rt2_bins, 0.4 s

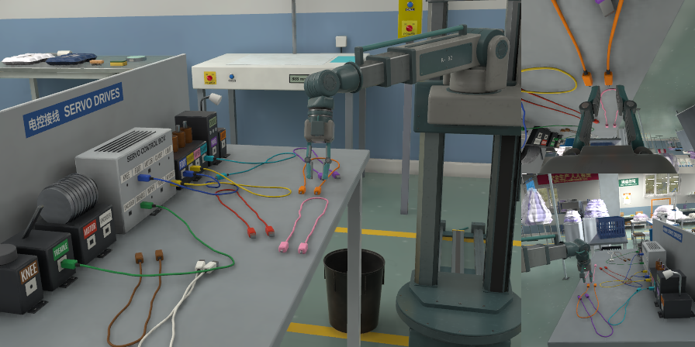R 589 -378 51, 38 2 -93, -7 100 0, 26. Base. Camera 2114 -59 537, -91 -28 -30, -28 96 -4

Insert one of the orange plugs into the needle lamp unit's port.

0 128 129 106 130 130 126 186 128 128 128
